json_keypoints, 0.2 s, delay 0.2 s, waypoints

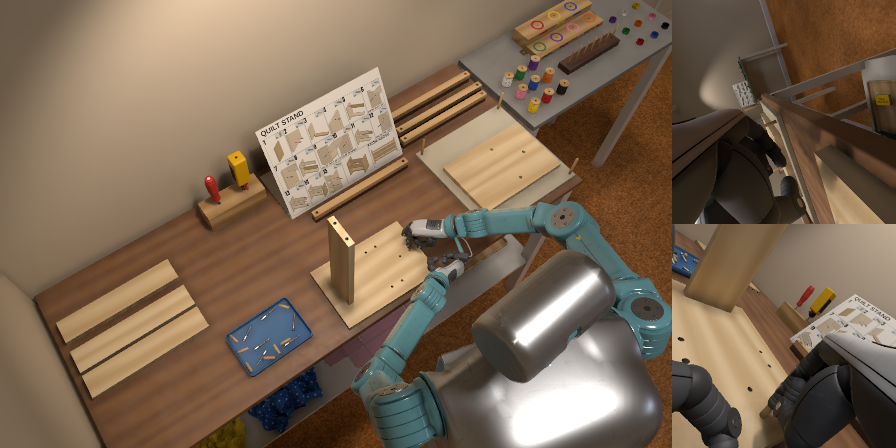R 558 -37 864, 12 33 -93, 57 75 34, 0, tips 21 44 80, 18 44 122, 6 44 74. L 499 -105 865, 88 -8 -47, 10 99 2, 6, tips 18 -32 107, 18 -62 108, 6 -43 74. Base. Camera -165 415 2397, 48 -16 -86, -34 -94 -2
{"right": {"points": [543.5, -77.4, 976.2, 552.6, -44.9, 860.6, 563.9, -30.0, 867.5], "thumb": [21.1, 44.1, 80.5], "index": [18.0, 43.9, 122.4], "middle": [5.9, 43.5, 74.4]}, "left": {"points": [393.7, -95.5, 920.9, 500.6, -92.2, 865.0, 498.0, -117.9, 864.4], "thumb": [17.7, -31.9, 106.7], "index": [17.9, -62.3, 108.1], "middle": [6.2, -43.1, 73.5]}, "base": [0.0, 0.0, 0.000]}

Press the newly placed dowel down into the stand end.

{"right": {"points": [533.8, -90.2, 1021.9, 541.8, -59.5, 905.8, 553.2, -44.4, 912.3], "thumb": [21.4, 45.1, 80.6], "index": [17.9, 43.2, 122.0], "middle": [6.1, 43.3, 75.8]}, "left": {"points": [395.2, -95.7, 920.8, 502.0, -92.1, 864.7, 499.3, -118.4, 864.0], "thumb": [18.3, -31.8, 106.2], "index": [18.7, -62.3, 108.0], "middle": [6.2, -43.9, 73.1]}, "base": [0.2, 0.3, 0.000]}
